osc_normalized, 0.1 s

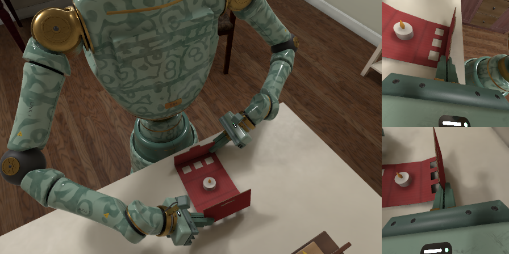R 517 -73 853, 18 80 -57, 97 -4 24, 1. L 309 60 824, -4 -82 -57, -100 4 1, 1. Base. Camera 721 -227 1594, -54 27 -80, 46 89 0

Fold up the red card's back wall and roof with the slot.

[-0.053, 0.001, 0.047, -0.009, -0.102, 0.005, 1.00, 0.000, 0.000, 0.000, 0.000, 0.000, 0.000, 1.00, 0.000, 0.000, 0.000]
